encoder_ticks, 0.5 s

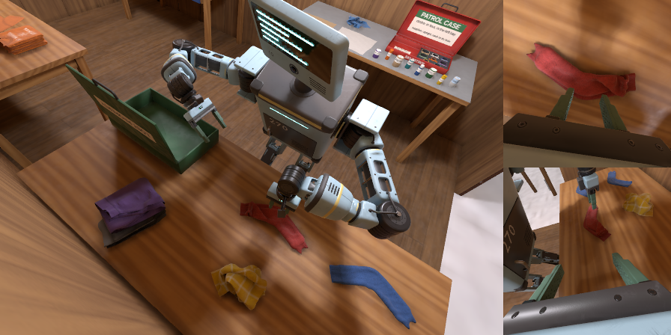R joints 104 84 -67 133 132 -62 -46, 346 -212 248, 0 77 -64, 100 -2 -3, 90. L joints 111 41 -84 123 -92 95 88, 409 150 128, 0 1 -100, 11 -99 -1, 49. Torso joints 404. Base. Camera 846 219 941, -53 -26 -81, -57 81 11
3234,3009,1284,3561,3546,1348,1521,90,3313,2512,1098,3444,1001,3129,3047,49,404,0,0,2048

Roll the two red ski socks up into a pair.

3235,3009,1284,3561,3546,1348,1521,90,3300,2640,1113,3476,1000,3123,2831,53,404,0,0,2048
